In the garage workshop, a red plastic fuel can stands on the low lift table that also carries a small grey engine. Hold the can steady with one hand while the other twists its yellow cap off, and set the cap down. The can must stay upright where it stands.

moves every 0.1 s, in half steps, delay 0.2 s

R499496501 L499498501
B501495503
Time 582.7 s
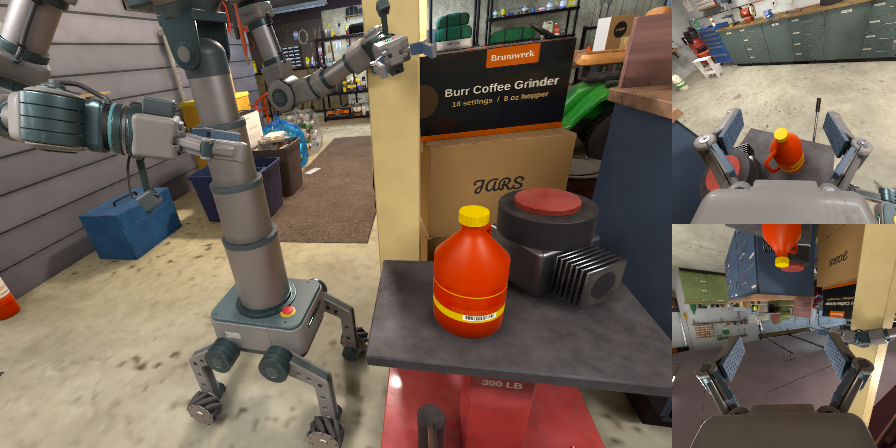C526 R462526373590532530467503594096e353501409 L537508443516521404404524489096e460522529

L500496503 B505483510
B509471517
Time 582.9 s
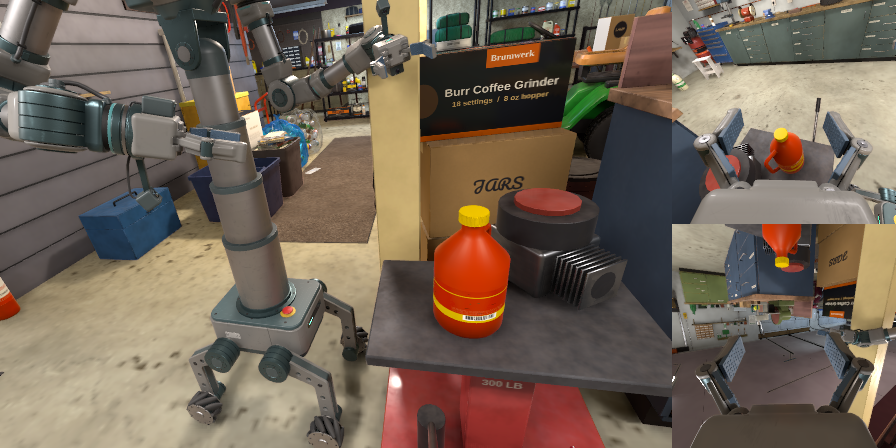C526 R462526373590533530467503594096e353501409 L537508443516521404403524489096e460522529

R498504489 B510466520
R497506481 B508472516
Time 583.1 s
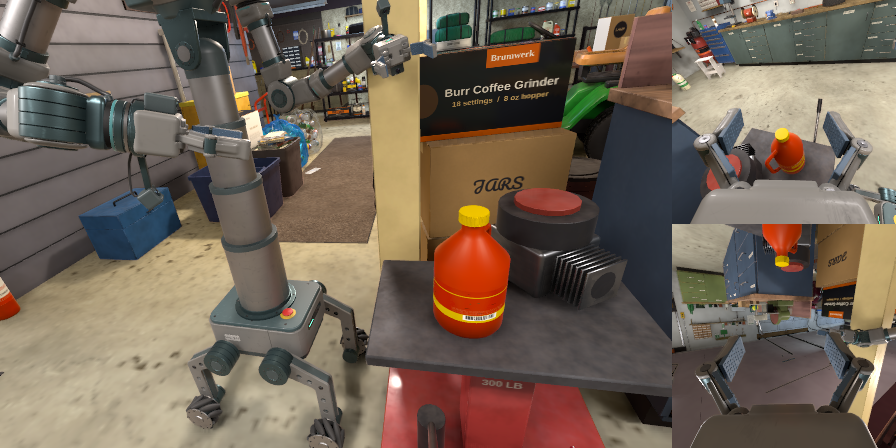C526 R464525372589533531465504594096e354501405 L538508443518520404404523486096e459522527

B504486507
hold
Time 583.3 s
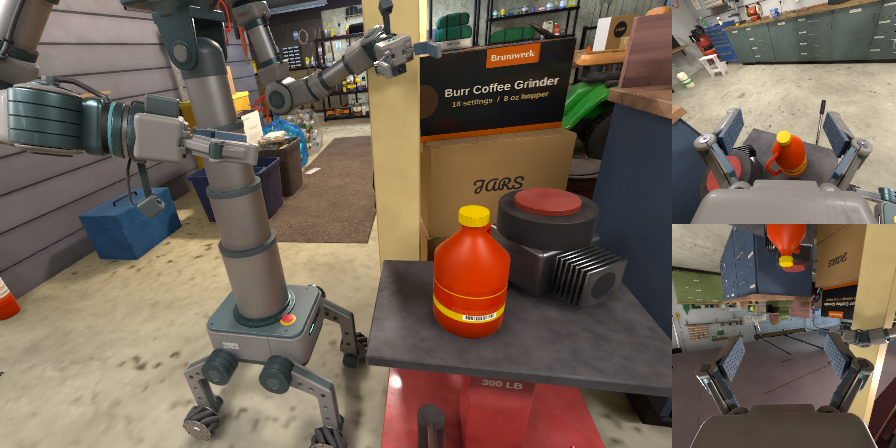C526 R467526363588533534463503593096e356501395 L539508437521521404404523484096e458522520

hold
hold
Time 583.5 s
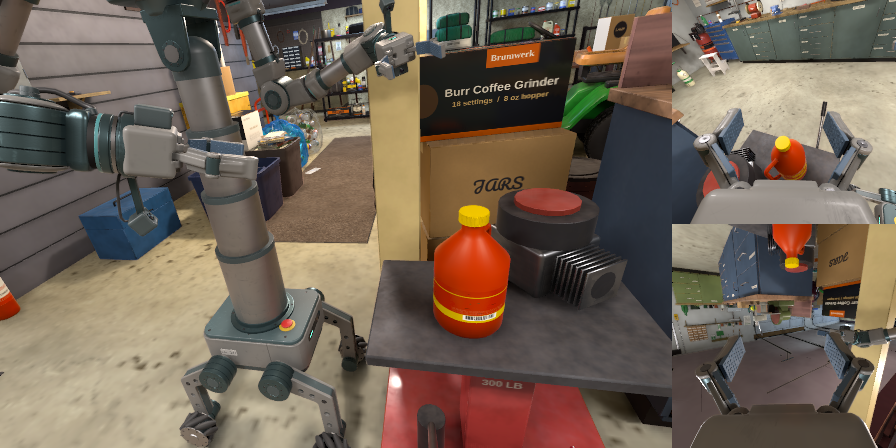C526 R467527357588532536462502592096e357501389 L538508430522522405404524484096e457522516

hold
hold
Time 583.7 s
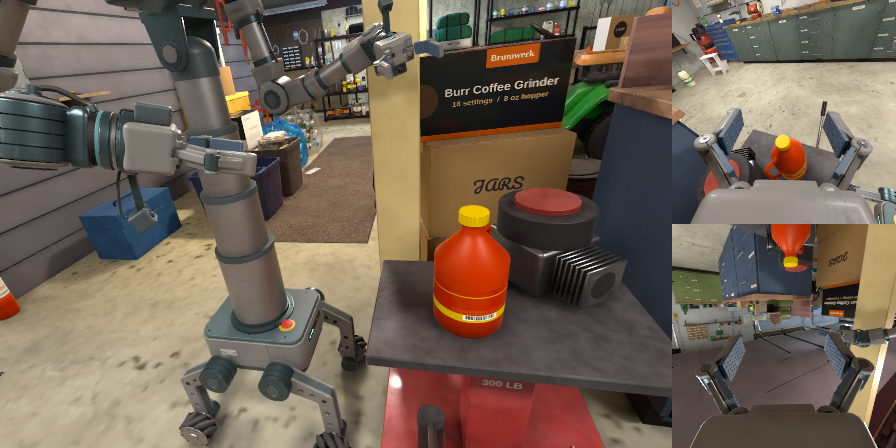C526 R467526360588532535462503592096e356500391 L538508434522521405404524483096e457522517

hold
hold
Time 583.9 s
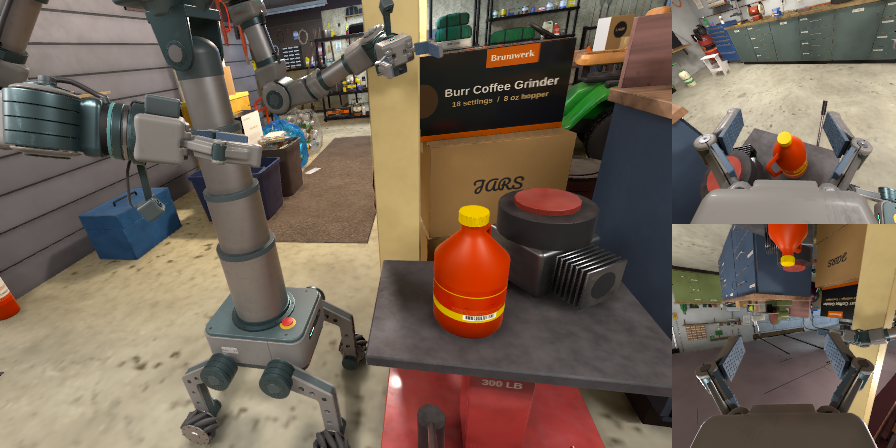C526 R468525364588533535462504592096e356500392 L539508438522520405404523483096e457522518

hold
hold
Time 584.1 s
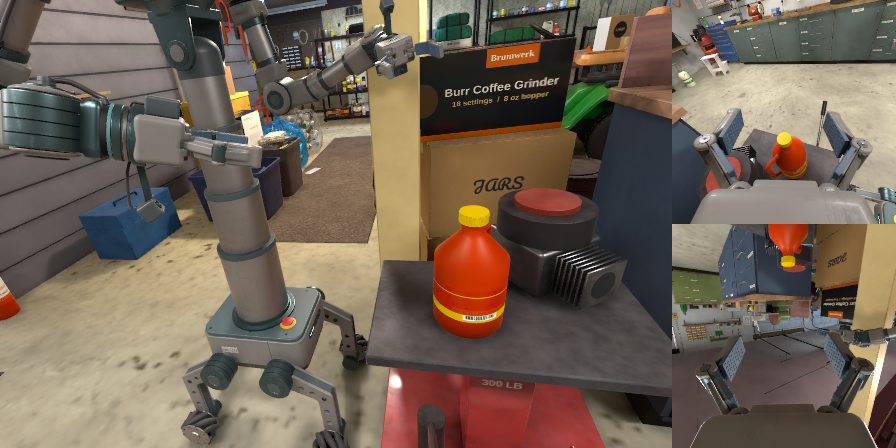C526 R468526362588533535462504592096e357501391 L539508436522520405404523483096e457522517

R498498501
R500504506e496504495 L500506506e502508506
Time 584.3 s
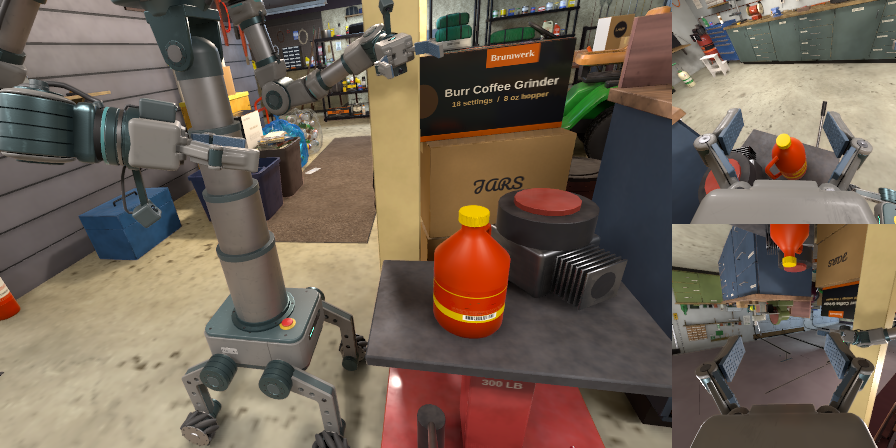C526 R467526361588532535462503592096e357501391 L538508434522521405404524483096e457522517

R500516506e495514491 L500520506e505520512
R498532504e494526490 L498532504e505534512
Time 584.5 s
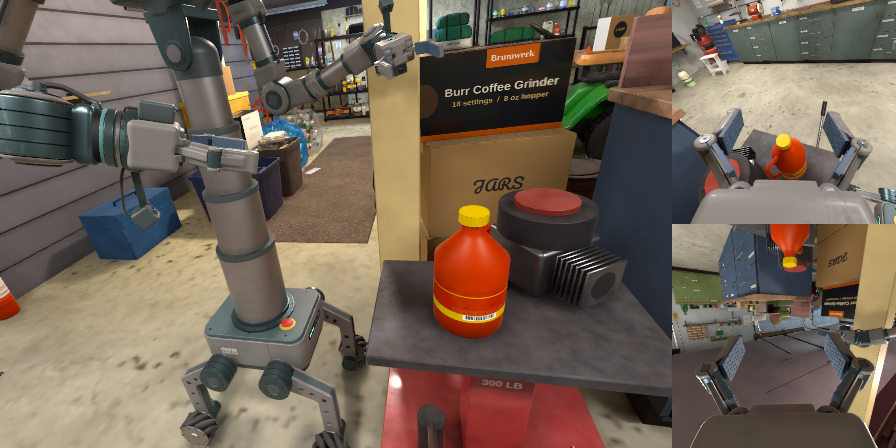C526 R467526360588532535462503592096e357501391 L538508434522521405404524483096e457522516

R497544503e495534491 L497544503e503540510
R498550501e498538494 L498550501e502542512
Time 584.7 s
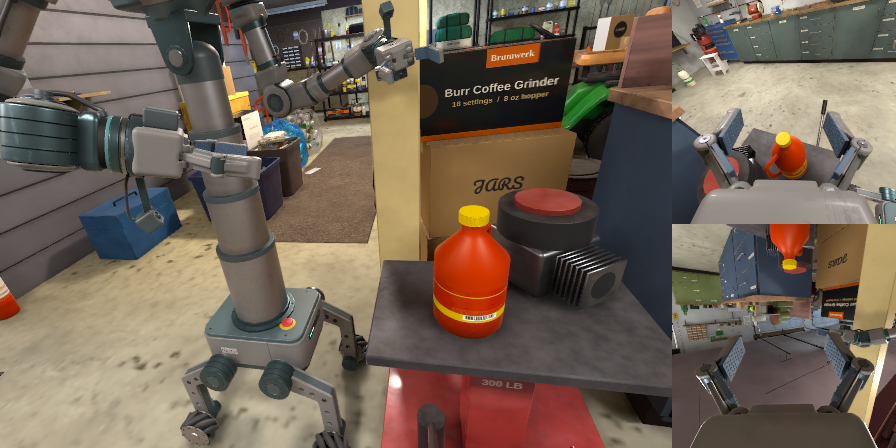C526 R468529361588532535462503592096e356502390 L539511435522521405404524483096e457524518

R498544501e499538496 L498544501e502540509
R498538501e498536494 L498538501e504540507
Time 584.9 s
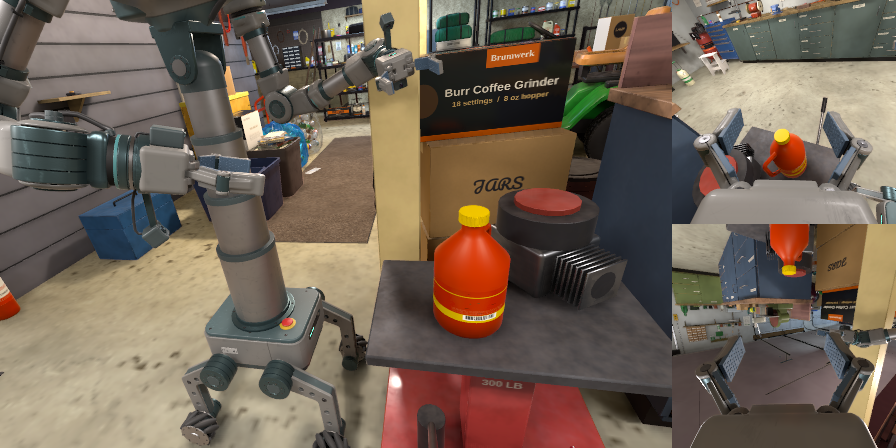C526 R467535361588533535462503592096e355506389 L539517435522521405404524483096e458528519

R498538501e498536494 L498538501e504540507
R500536503e499536496 L497538503e504540507
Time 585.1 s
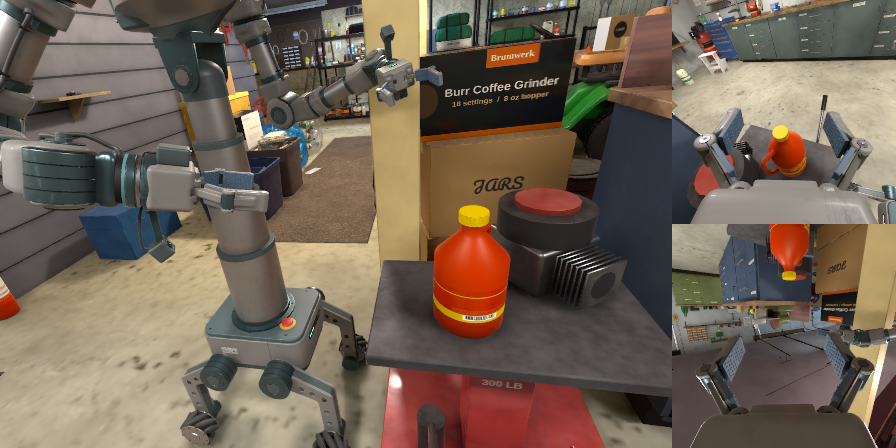C526 R467540361588532535462503592096e355510389 L539522435522521405404524483096e458533520

R500536503e497536497 L498536504e504540507
R498536501e498536494 L500536503e505540506
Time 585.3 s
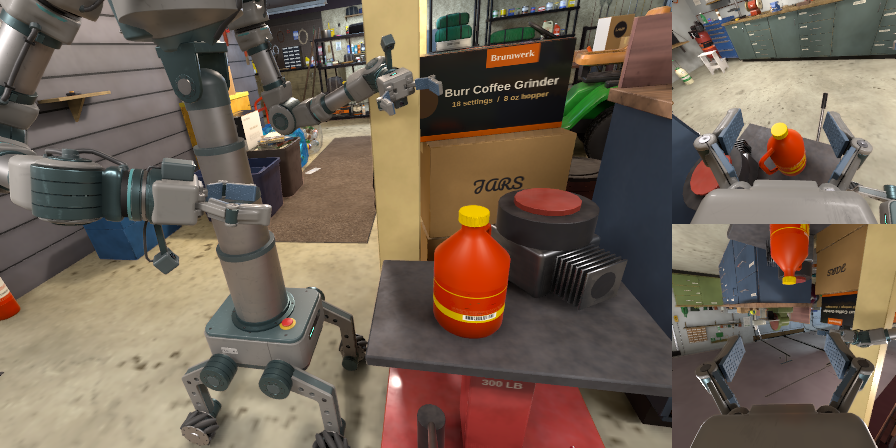C526 R467545361588532535462503592096e355514388 L539527435522521405404524483096e458537521

R498538501e498536494 L498538501e505540509
R500532503e496534495 L498532501e506538508
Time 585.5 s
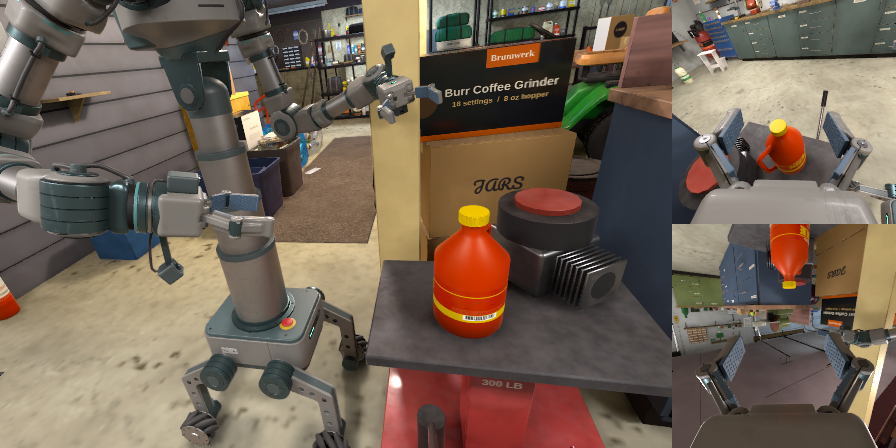C526 R468549361588532535462503592096e355518388 L539531435522521405404524483096e459541522

R498518504e495526494 L497518503e509534508
Re495510494 Le508516509
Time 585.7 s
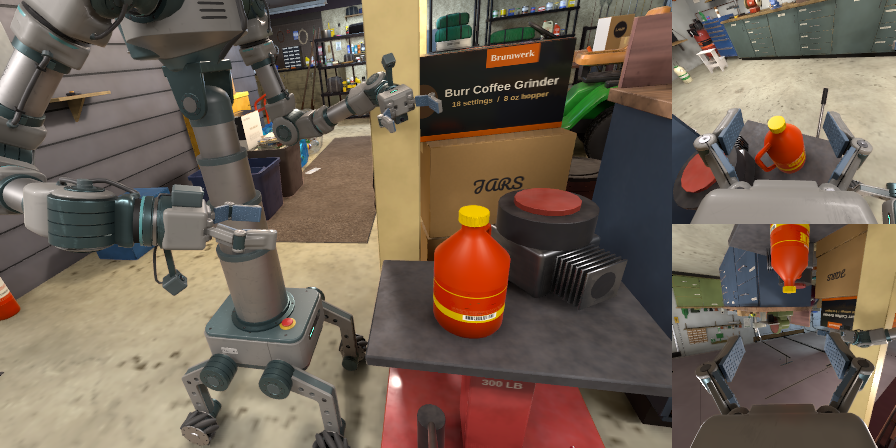C526 R468553361588532535462503592096e355522387 L539536435522521405404524483096e459546523

hold
L500496503
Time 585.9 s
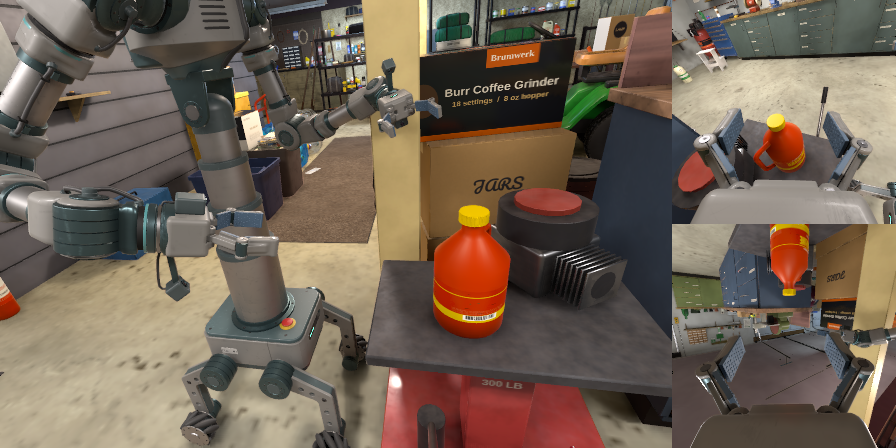C526 R468555361588532535462503592096e354525386 L538537435522521405404524483096e460550524

hold
hold
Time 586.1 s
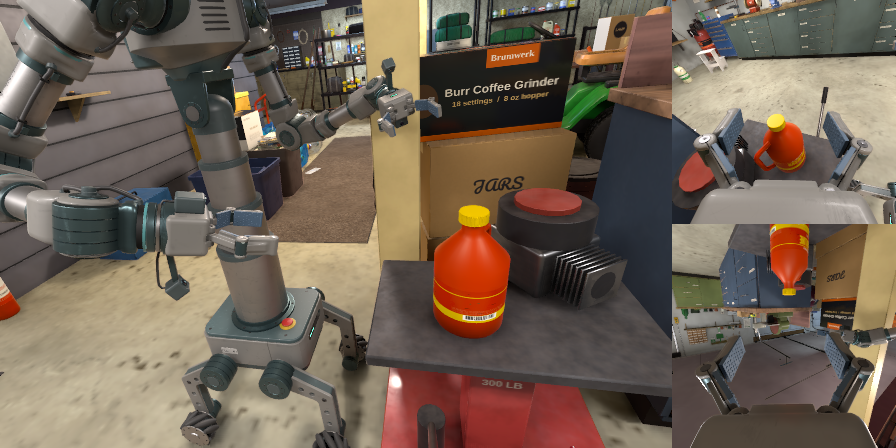C526 R467555361588532535462503592096e354525386 L538537435522521405404524483096e461550525

R521494509512502511500 L504512505503496503460
R545488517526506525500 L510526505508492506460
R566484525537510537500e529496410 L515538506511488509460
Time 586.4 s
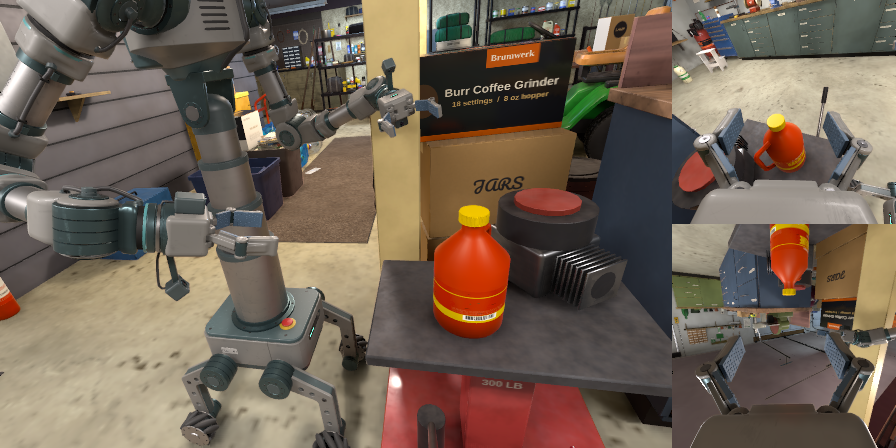C526 R467555361588532535462503592096e354525386 L539537435522521405404524483096e461550525

R578480531543516545500e552504401 L519544507512484511461
R585478536544520549500e578526419 L519548510513482512500
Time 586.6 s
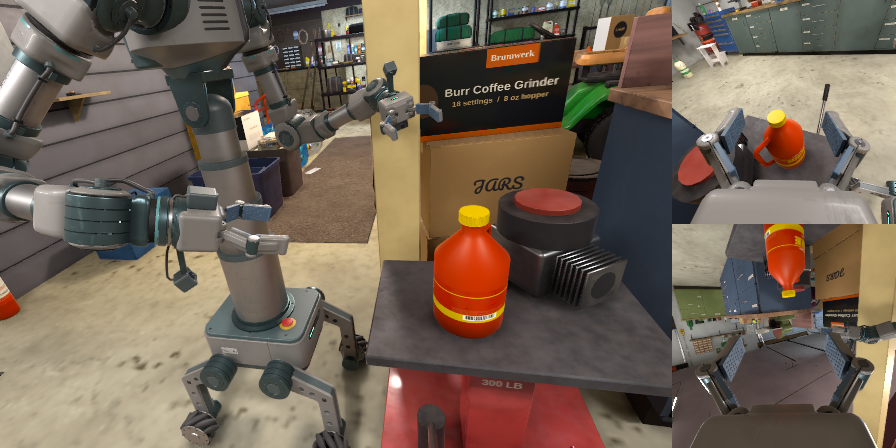C526 R472554363585537537464491593096e355524379 L540540435524524406404522481088e460550524

R586478537544524552500e600542436 L520550512513482512500
R586480537542530553500e619546446 L522552510512480511500
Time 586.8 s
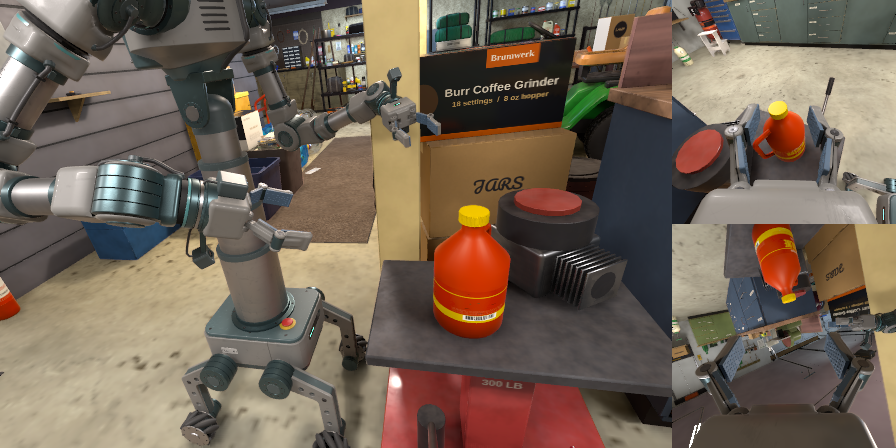C526 R481553366581545539472471592096e361525368 L542545436528529409405519476051e459550523

R591480543541538557500e643550458 L523554509510480512500
R597478546542544562500e670548474 L523558509512480514500
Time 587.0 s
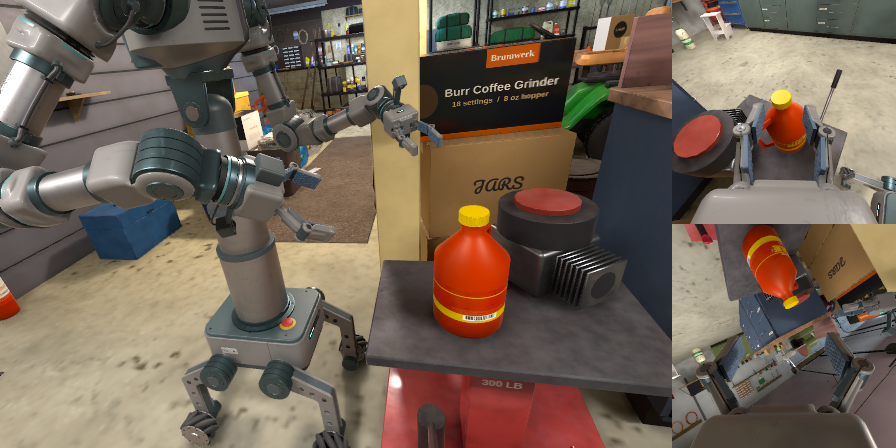C526 R493550371573555540493448585096e378532358 L545552437534536413406515469049e458551521

R604480548541552564500e689542497 L526560509512478514500
R608482553537560566500e701530521 L529562510510476512500
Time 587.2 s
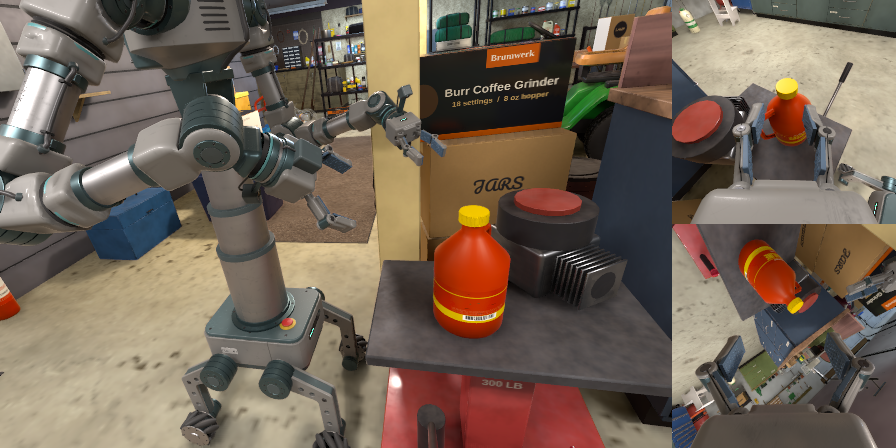C526 R501549374567562539511439578096e387535356 L547557437537540416407512464049e457551520

R607484556529566565500e701514545 L529564507510476512500
R609486560523570564500e690482539 L529564504510478512500
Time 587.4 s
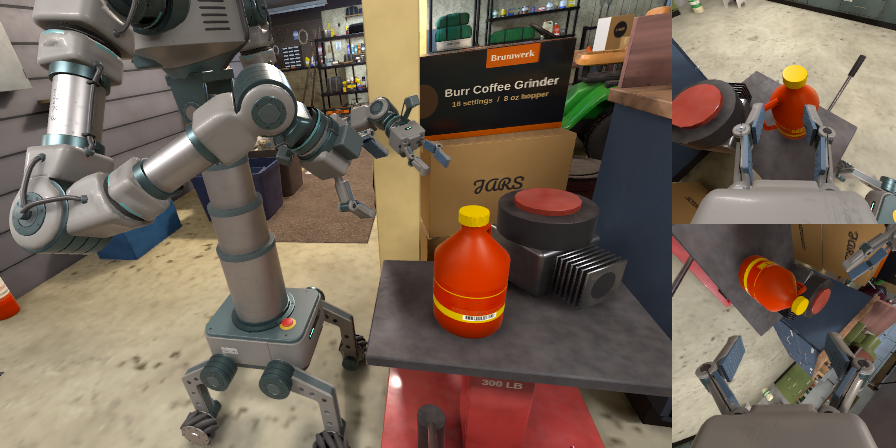C526 R512547379558572538540434563096e407540356 L550564438542546422410509457049e456551517

R607494561518574561500e673446513 L531562503509478511500
R607504559509578558500e659424505 L531562500508478512500
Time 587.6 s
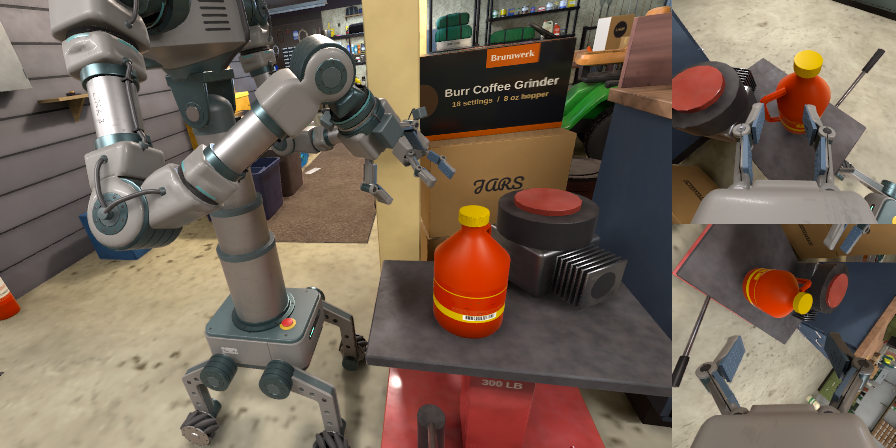C526 R524546385548581533569442542096e429542361 L553572439546551427414507450049e456552513

R599524555501580554500e645416516 L533560496508478512500
R592542553494582549500e632410535 L533556493506478510500
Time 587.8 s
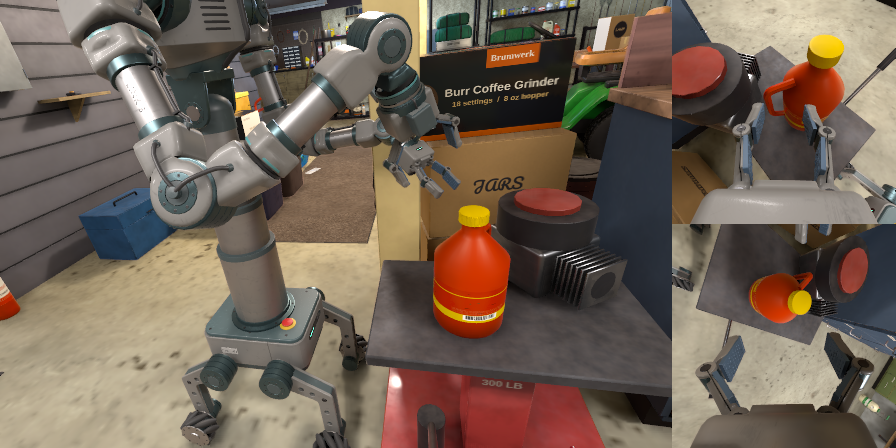C526 R536546391536589527590459517096e449536362 L557579439549555433418505443049e457551508

R570560540490578540500e602428553 L531550490505480509500
R545568525486568530500 L528540487504482507500
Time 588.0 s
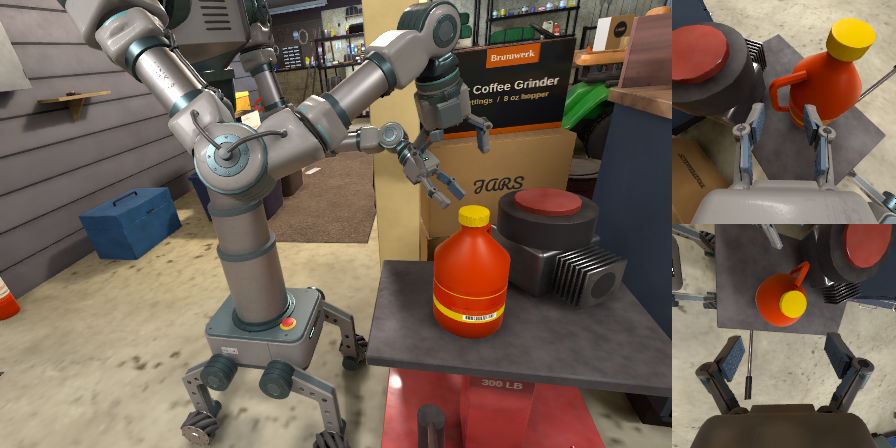C526 R548549397523595519597479488096e465527364 L561586438552559438422502437049e459551503

R519560516487550522500 L521526488503486503500
R502544509490534513500 L512514490501492502500
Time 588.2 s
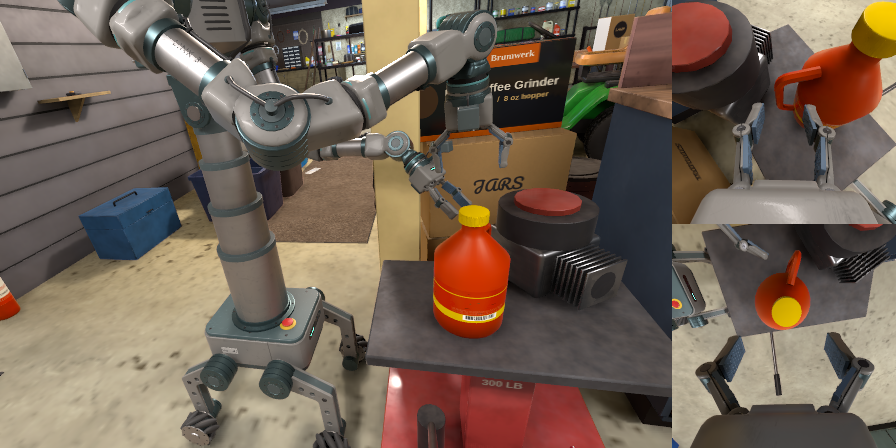C526 R557556401511599509592494460096e477518370 L564592437554562443427501431049e461549498

R495526504494518505500 L505506496501496502500
hold
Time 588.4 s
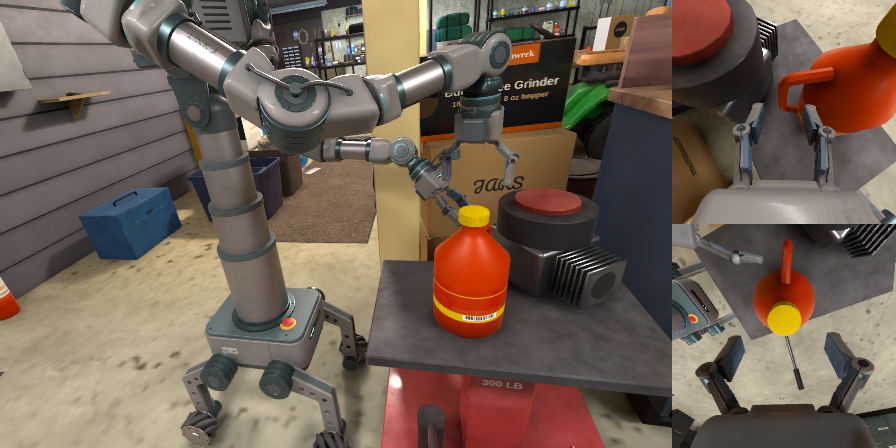C526 R559563403502600502582499443096e482516377 L567596435556564447431500428049e463548494

hold
hold
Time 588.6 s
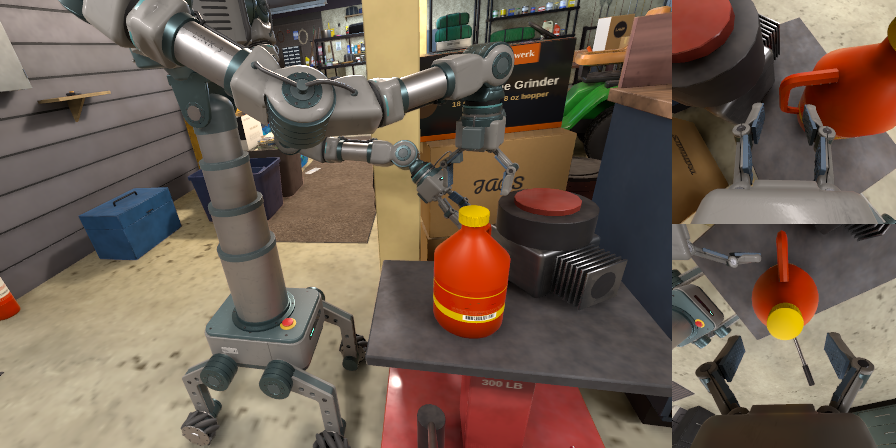C526 R559566403500600499577500437096e483516380 L568597434556564448432500427049e464547493

hold
hold
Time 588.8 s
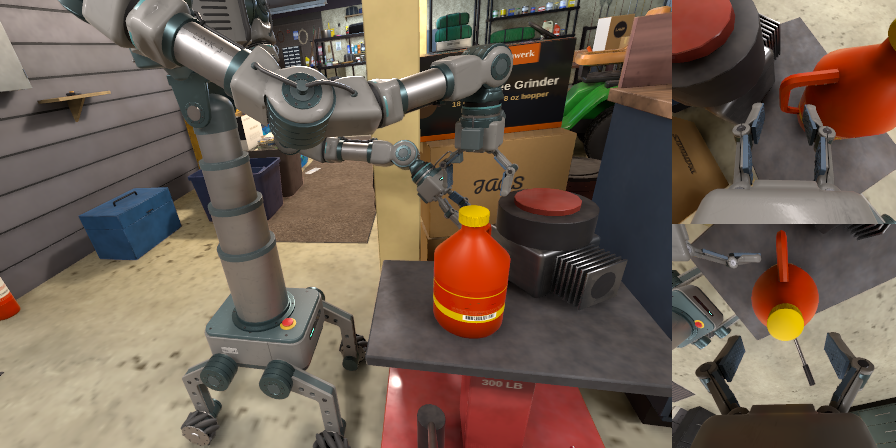C526 R559566403500600499577499437096e483516380 L568597434556564448432500426049e464547493

L497496500
R497494503 L497494500
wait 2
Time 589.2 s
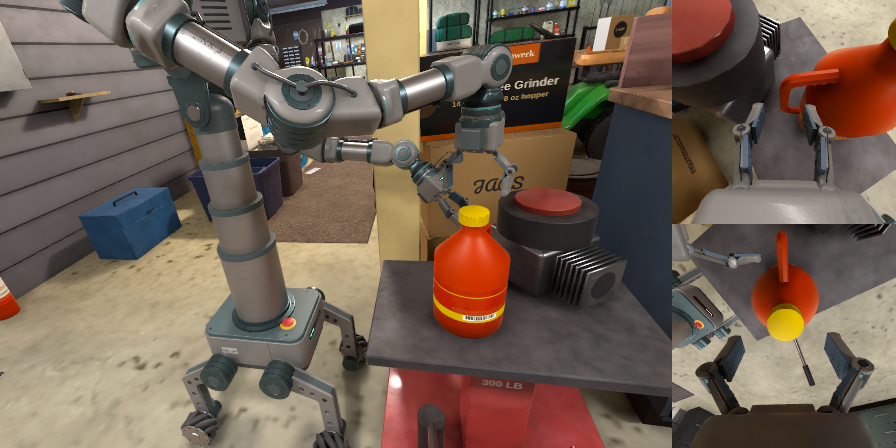C526 R559566403500600499577499437096e482516380 L568597434556564448432500426049e464547493

L498496501
hold
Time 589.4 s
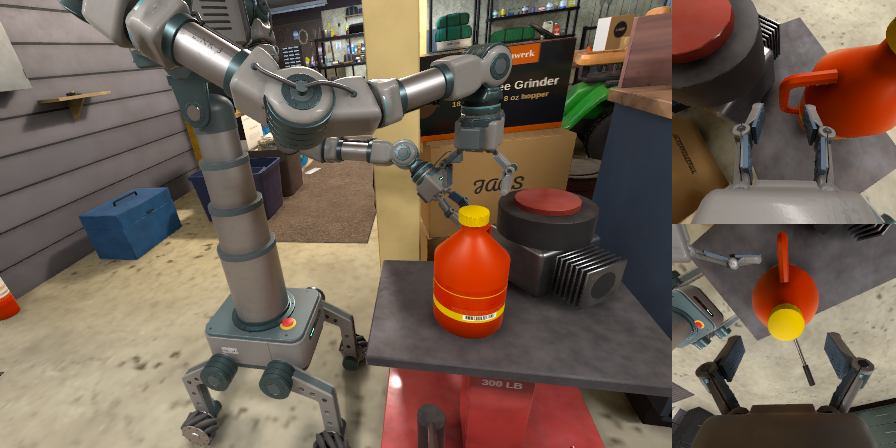C526 R559566404500600499577499437096e482516380 L568597434556564448432500426049e464547493

R499502498 L503500497
R499514496 L511510488
R499526496501500502500 L520522480
R499534496 L528530474
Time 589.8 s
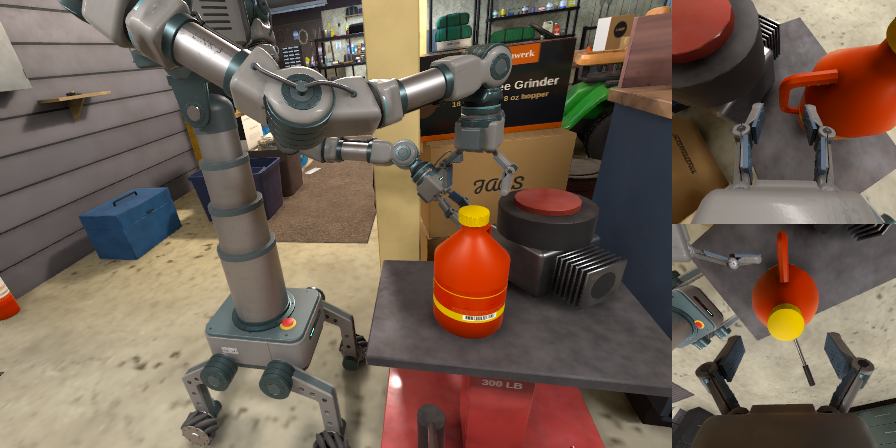C526 R559566403500600499577499437096e482516380 L568597434556564448432500426049e464547493

R499536498 L529530473
R497532500 L525526477
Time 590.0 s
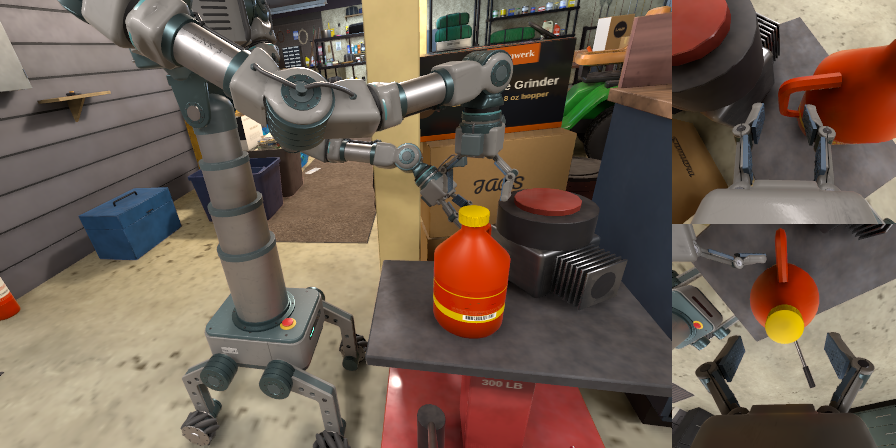C526 R559569403500600500577500437096e482516380 L570600432556564448432500427049e468546491

R497522500 L516518481
R498514501 L511510488
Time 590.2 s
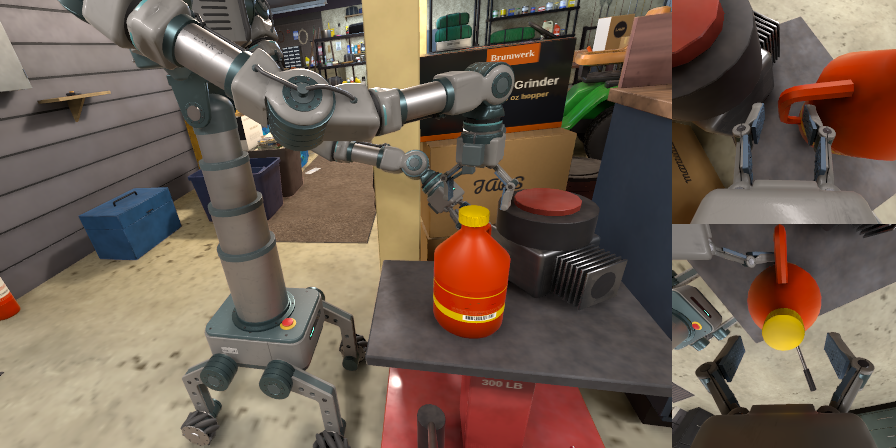C526 R559574402499600500577501437096e482517381 L574604429556564448432500427049e474543489

R498506501 L505506493
hold
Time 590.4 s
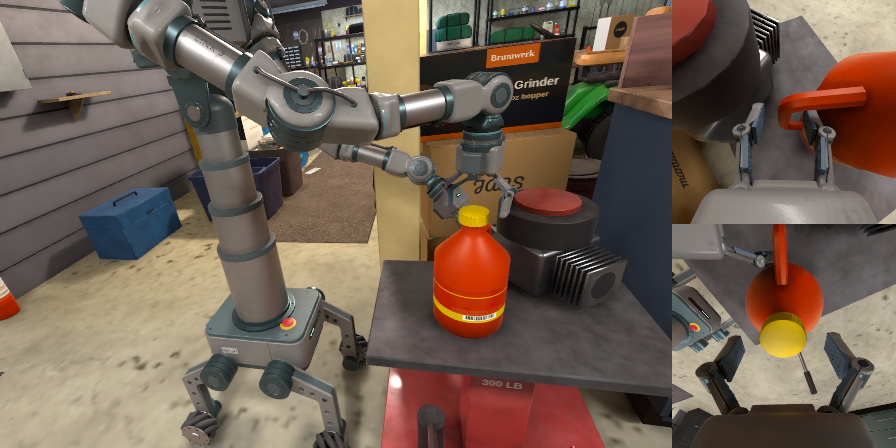C526 R559577402499600500577501437096e482517382 L576606426556564448432500427049e479540487

hold
hold
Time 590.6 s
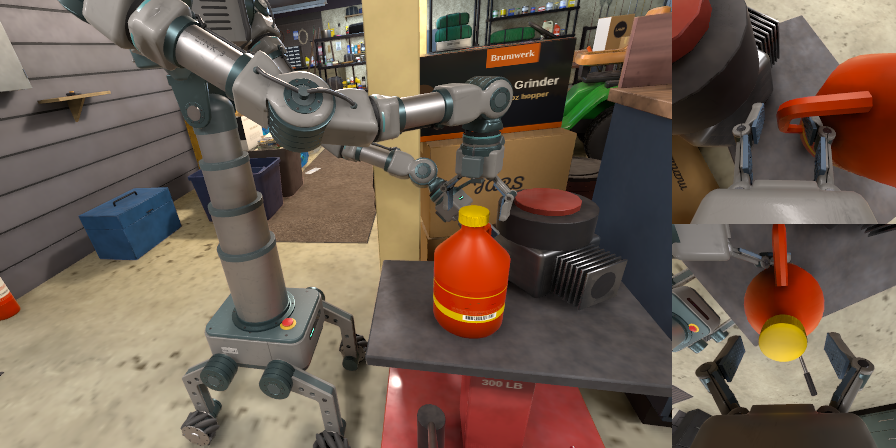C526 R560578402499600500577501437096e482517382 L577608425556564448432500427049e481538487

hold
R497496503502502499460 L498496501500498500460
R497496503502502499460 L498496501500498500460
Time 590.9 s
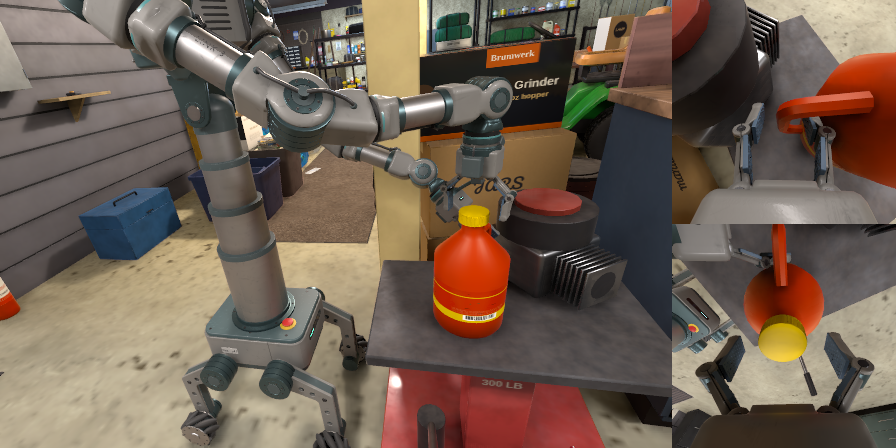C526 R560578402499600500577500437096e482518382 L577608425556564448432500427049e481538487

R497496500500500500460 L497496503500500500460
R497496500500498500460 L497496503500500500462
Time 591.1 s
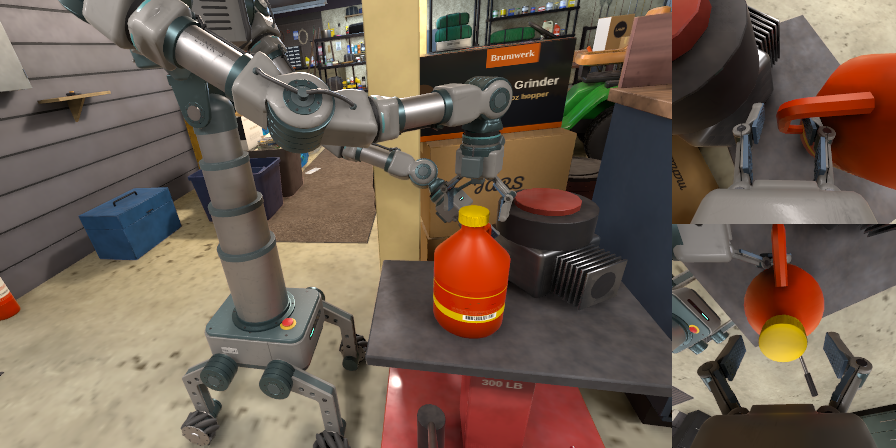C526 R559578402500600501577501436089e482518382 L577608425557564448433500426045e481538486

R498496501500500500460
R498498501500500500490
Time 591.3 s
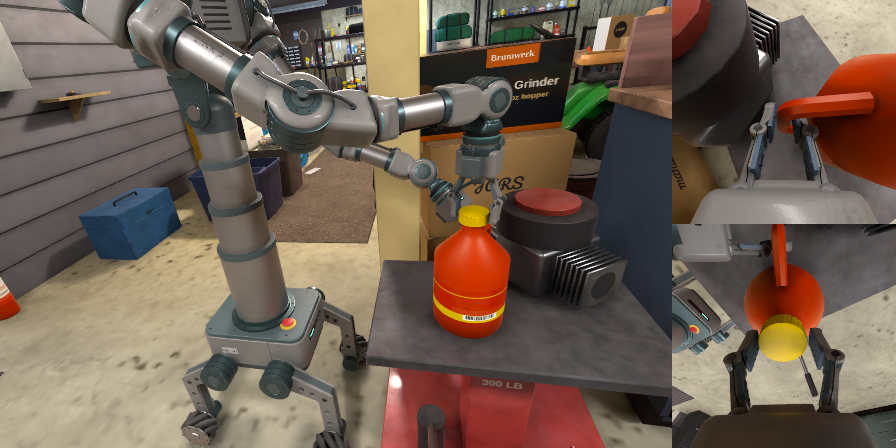C526 R559578402500600501577501436055e482518382 L577608425557564448433500426017e481538486

R498498501500498500490
R498498501500480500490
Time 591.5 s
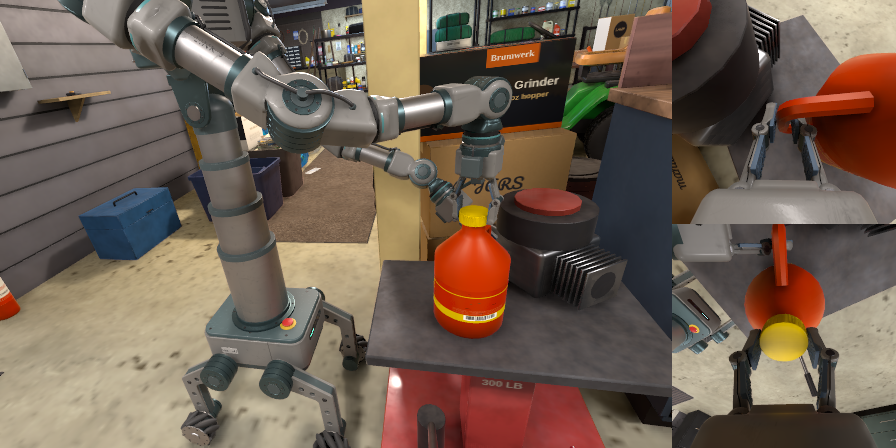C526 R559578402500600501577501436054e482518382 L577608425557564449433500426017e481538486

R498498501500458500500
R498496501500428500500
